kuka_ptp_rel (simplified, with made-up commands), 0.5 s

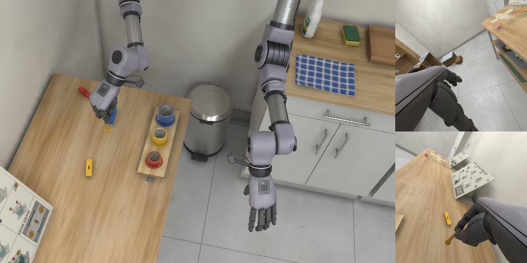R joints -44 9 111 -37 -45 77, 215 -380 155, 9 -3 -100, 68 -73 8, 0, tips 14 40 124, 21 51 126, 5 45 62, -12 42 56, -28 40 51. L joints 27 -13 63 164 54 -172, 621 29 202, 0 0 -100, -100 0 0, 96, tips 15 12 123, 26 -105 124, 5 -106 125, -16 -106 122, -40 -102 103. Torso joints 714. Base. Camera 1185 -339 1452, -56 16 -81, 15 98 10

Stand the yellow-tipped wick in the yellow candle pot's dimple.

R: PTP_REL {A1 -2.29, A2 -3.24, A3 6.12, A4 27.37, A5 13.13, A6 -52.48}
